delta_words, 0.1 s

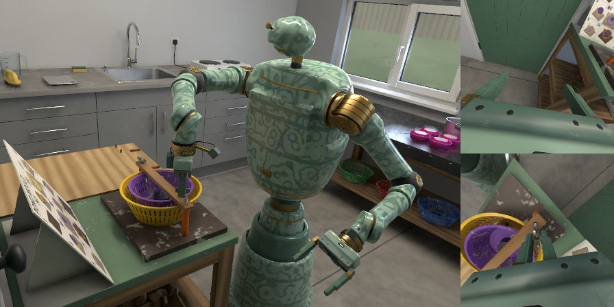R -91 504 869, -1 100 0, 8 1 -100, 17. L 280 643 730, -76 48 -43, -55 -13 82, 110. Base. Camera 677, 4 40 92, 100 -9 0

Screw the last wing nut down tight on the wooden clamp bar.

R right 10 down 7 away 1 tipaway 0 close 9 L right 0 B500500500
